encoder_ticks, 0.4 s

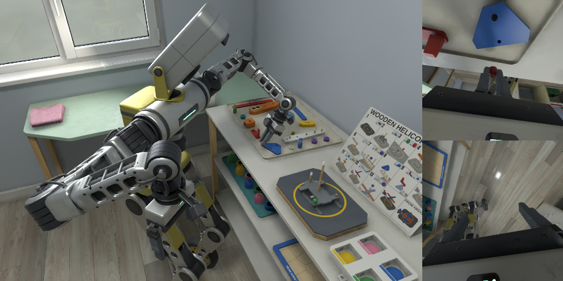R joints 132 82 -103 110 106 -115 31, 330 -399 341, 0 0 -100, 0 -100 0, 110. L joints 44 93 -74 106 109 -78 49, 228 403 62, -36 -34 -87, 68 -73 0, 15. Torso joints 393. Base. Camera 656 -763 917, -43 70 -57, 87 49 -4
3551,2983,875,3298,3253,742,2396,110,2547,3102,1206,3252,3285,1155,2604,15,393,0,0,2048

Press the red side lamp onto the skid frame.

3551,2984,875,3298,3253,742,2395,110,2643,2989,1280,3177,3312,1054,2794,0,393,0,0,2048
